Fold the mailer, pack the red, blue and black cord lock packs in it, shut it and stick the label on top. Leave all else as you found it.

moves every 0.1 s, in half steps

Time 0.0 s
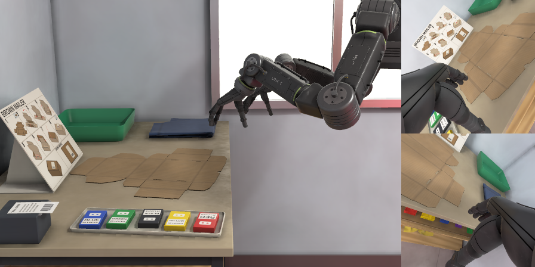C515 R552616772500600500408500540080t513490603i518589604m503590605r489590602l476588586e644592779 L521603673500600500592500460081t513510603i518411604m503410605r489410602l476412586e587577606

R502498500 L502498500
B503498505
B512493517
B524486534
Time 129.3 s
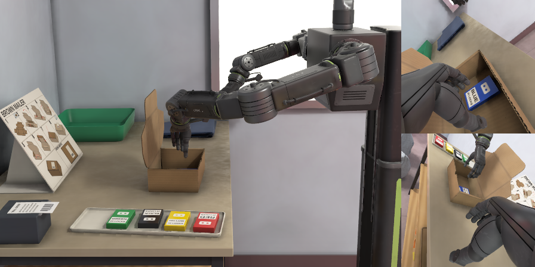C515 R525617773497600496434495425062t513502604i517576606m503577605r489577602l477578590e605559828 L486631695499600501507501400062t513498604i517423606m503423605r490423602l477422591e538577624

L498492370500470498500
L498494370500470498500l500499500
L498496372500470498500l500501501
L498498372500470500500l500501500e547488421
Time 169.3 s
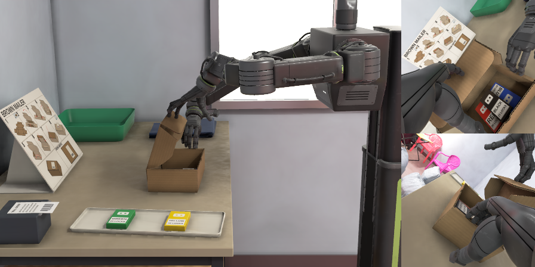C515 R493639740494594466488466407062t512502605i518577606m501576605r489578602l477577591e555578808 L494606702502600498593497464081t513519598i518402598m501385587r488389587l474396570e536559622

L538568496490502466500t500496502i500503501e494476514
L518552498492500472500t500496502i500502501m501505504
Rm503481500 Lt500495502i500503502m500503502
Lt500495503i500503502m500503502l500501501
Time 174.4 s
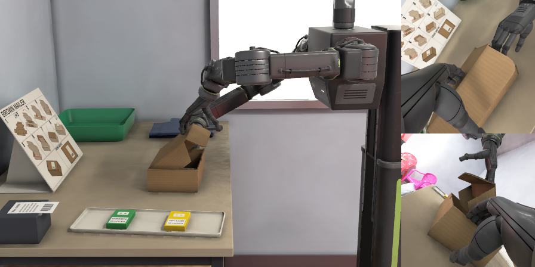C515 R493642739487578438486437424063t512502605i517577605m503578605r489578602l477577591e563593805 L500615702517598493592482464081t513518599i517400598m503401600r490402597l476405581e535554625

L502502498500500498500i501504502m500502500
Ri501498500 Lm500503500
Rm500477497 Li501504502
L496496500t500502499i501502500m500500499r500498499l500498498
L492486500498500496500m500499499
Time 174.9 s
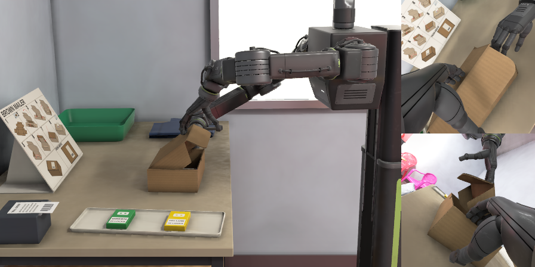C515 R493642739487578438486437424063t512502605i518577605m503578605r489578602l477577591e563593805 L500615702517598493591481464081t513519599i518401599m503402600r490402597l476405581e535554625

L488480502t500495503i500507504m500504503r500505503l500510507
Ri500498501 L484482504t500489506i500510507m500510506r500511505l500514509
L482488504i499511506m500511505r500512505l500513508
L482494504t500491504i500513505m500511503r500510503l501509504
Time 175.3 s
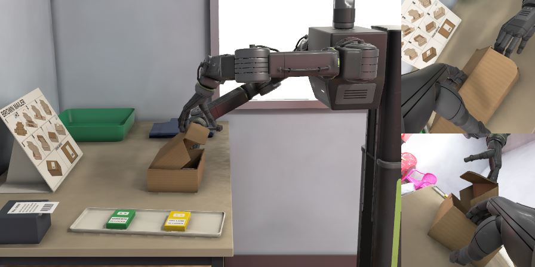C515 R493642739487578438486437424063t512502605i518577605m503578605r489578602l477577591e563593805 L497612703519598492591479464081t513511603i518408603m503409604r490410601l476417589e534553626

Ri500497500m500476496 L484498504t500490502i500512503m500511501r500510501l501510503
L486500504t500490501i500510501m500512500r500512500l500509502
L486502504t500491500i500510500m500512500r500511500l500507501
L488502504t500490500i500513500m500512500r500511500
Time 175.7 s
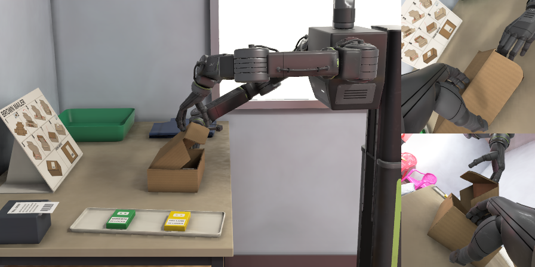C515 R493642739487578438486437424063t512502605i518576605m503577605r489578602l477577591e562593805 L494612704519598492591479464066t513500605i518420605m503423605r490424602l477429592e534553628

L488504504t500490499i500512500m500505500r500505500
L488504506t500496500i500507500m500505500r500504500
L494508508t500496500i500505500m500504500
L504516512502500502500t500496500m500502500
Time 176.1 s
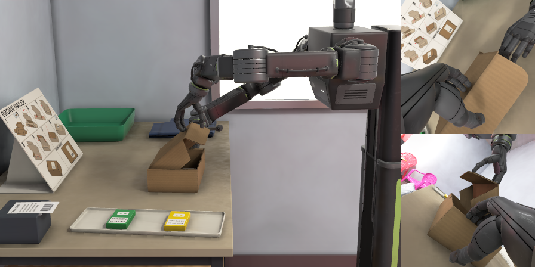C515 R493642739487578438486437424062t512502605i518576605m503577605r489578602l477577591e562593805 L492612704519598492591479464049t513492604i518430605m503430605r490430602l477430592e534554630

Rm500476497 L514524514502500506500t501485499i500508500m500504500
L520528516502500506500t502476496i500513499m500507499
L518524514502500506500t500503500i500501500m500501500
L512516510i500497500m500498500
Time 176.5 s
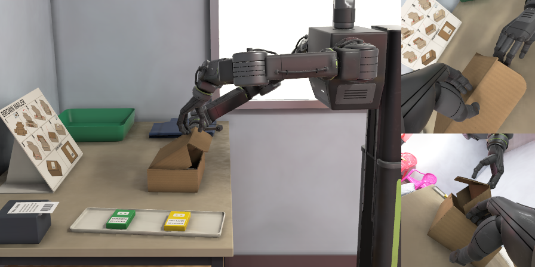C515 R493642739487578438486437424062t512502605i518576605m503577605r489578602l477577591e562593805 L495616707516599493592483464026t514475603i517438605m503436605r490431602l477430592e533556631

L506508504i500493501
Li500495500
Ri500498501 Li501497500
Rm500475497
L498502498502500502500
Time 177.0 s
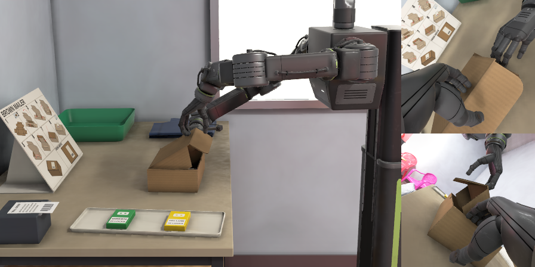C515 R493642739487578438486437424063t512502605i518577606m503577605r489578602l477577591e562593805 L496617708515599494592484464046t513490604i518430605m503432605r490431602l477430592e533557631

L500504498506500512500e502498488
Ri500498500 L500508498510500526500i500501501
Rm501475496 L502510498514500536500
L500512498515500540500m500499500l500499500
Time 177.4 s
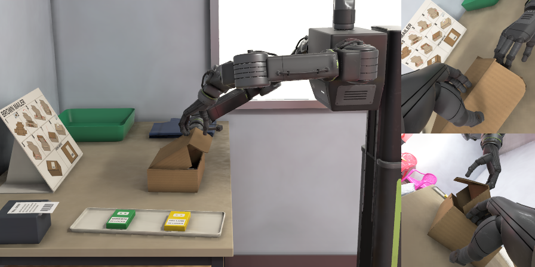C515 R493642739487578438486437424063t512502605i517577606m503577605r489578602l477577591e563593806 L495618708503600498593497464046t513490604i518430606m503432605r490431602l477430592e534557628

Rm501474496 L498516498517500540500
Ri500498500 L492518500518500538500t500501500r500499500
L486524502514502530500
L480526502508502520500i499499499m500499500l500499500
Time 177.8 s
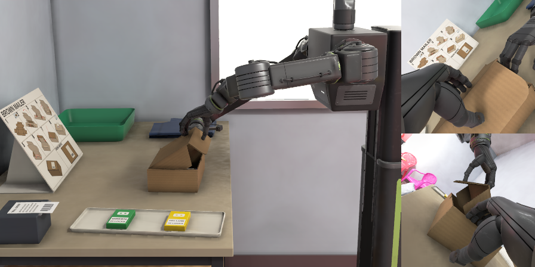C515 R493642739487578438486437424062t512502605i518576605m503577605r489578602l477577591e563593806 L494620708481598508591521464048t513491604i518431606m503431605r490430602l477429592e536564623

L472530502504500508500e500518508
L468530502500500500500
Ri500498500 L474520502498500496500
L486512500i501500500
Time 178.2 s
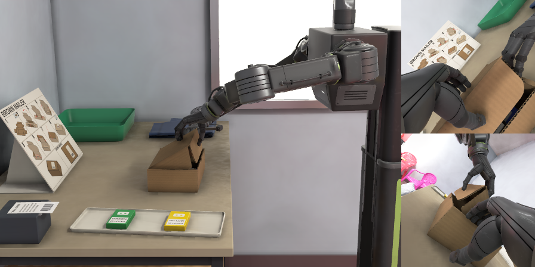C515 R493642739487578438486437424062t512502605i518576605m503577605r489578602l477577591e563593806 L489625708478597509590523464052t513494604i517430605m503430605r490430602l477428592e535566625

Lt499495500
Lt499494500
Lt499493500
hold
